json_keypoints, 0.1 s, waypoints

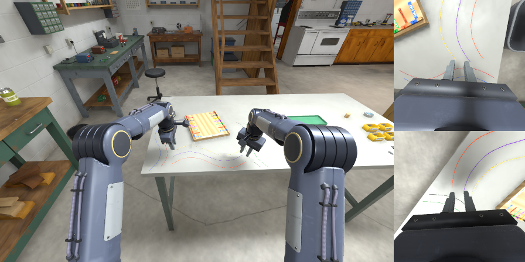R 612 -211 58, 15 4 -99, 61 78 13, 22. L 642 139 65, 14 -9 -99, -98 10 -15, 22. Camera 60 2 627, 78 2 -63, 3 -100 0
{"right": {"points": [593.9, -216.4, 176.7, 599.0, -227.5, 55.5, 624.4, -194.7, 60.8]}, "left": {"points": [625.2, 149.7, 183.5, 621.6, 140.7, 62.1, 662.9, 136.5, 68.4]}}

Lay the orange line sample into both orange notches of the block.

{"right": {"points": [593.3, -217.5, 175.2, 594.9, -228.7, 53.9, 621.7, -197.0, 58.5]}, "left": {"points": [619.4, 146.2, 180.8, 613.2, 137.7, 59.5, 654.9, 137.7, 64.6]}}
